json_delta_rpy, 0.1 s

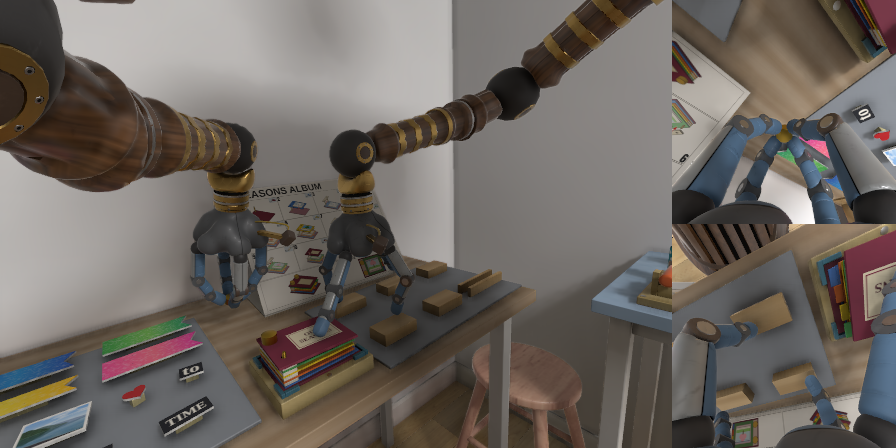R 409 255 856, 3 -3 -100, 76 64 0, 105, tips 0 -63 179, 153 0 151, 0 62 179, -146 0 158. L 489 504 889, 21 14 -97, -94 -23 -23, 18, tips 0 19 178, 18 0 178, 0 -18 178, -19 0 178. Base. Camera -126 466 1125, 94 -29 -19, -31 -95 -8

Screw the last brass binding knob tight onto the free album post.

{"left": {"position": {"x": -10.1, "y": -4.4, "z": 4.6}, "rotation": {"roll": -0.3, "pitch": -2.5, "yaw": 5.1}, "grip": 0.02}}
